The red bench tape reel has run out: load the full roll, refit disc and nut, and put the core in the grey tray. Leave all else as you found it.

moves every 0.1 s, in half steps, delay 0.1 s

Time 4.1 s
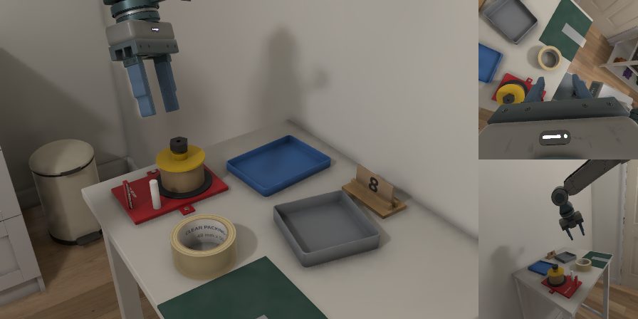C531 R469591437515592463445477420056e408505393

R491532574530558492500
R489530575532558494500
R491530576530558494500
R492536572530558494500
R492542570529558496500
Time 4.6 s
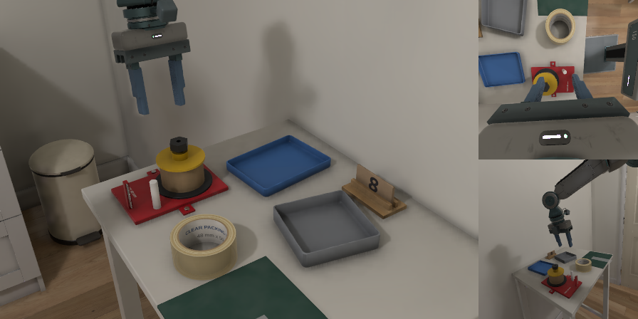C531 R466600457506599484409499458056e415509399

R494548560527558499500
R496554550522556502500
R496548538518544504500
R500536522514532503500
R500518510508516502500
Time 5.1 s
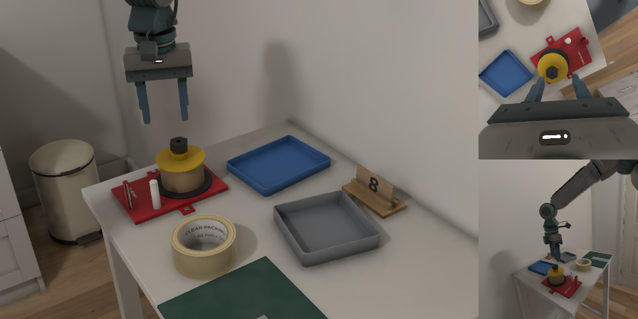C531 R466611468501600499400501497056e420513404

hold
hold
hold
R511516498500500500492e518510500
R521534498500502500500
R522548500
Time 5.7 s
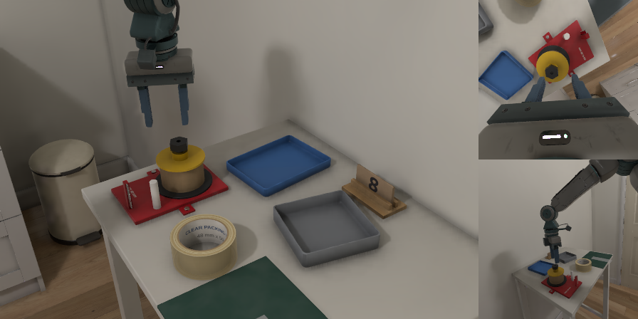C531 R467615468500600500400500499048e424515404

R515550499
R506542499
R502532498
R500518500
hold
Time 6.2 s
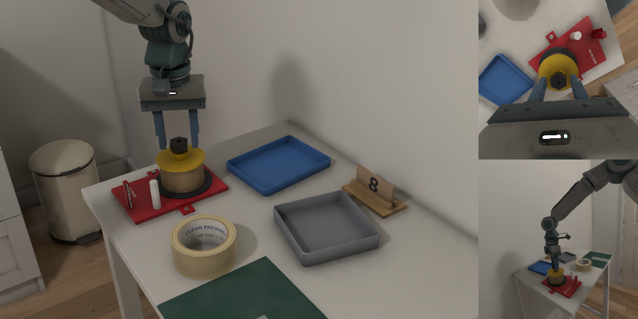C531 R470626468500600500400500500048e428518407

hold
hold
hold
R500500500500502500475
hold
R500500500500500500500
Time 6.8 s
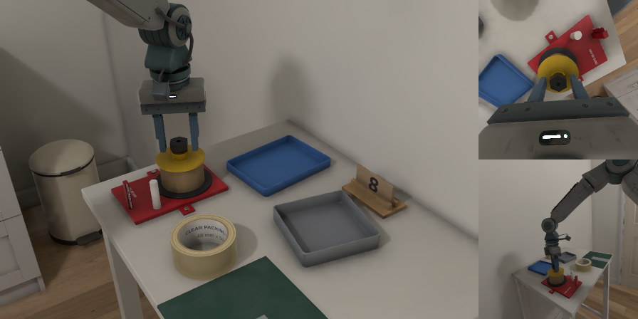C531 R470626468500600500400500501031e428518407

hold
R500500500500498500500
R500500500500488500500
R500500500500474500490
R500500500500456500500
R500500500500440500500
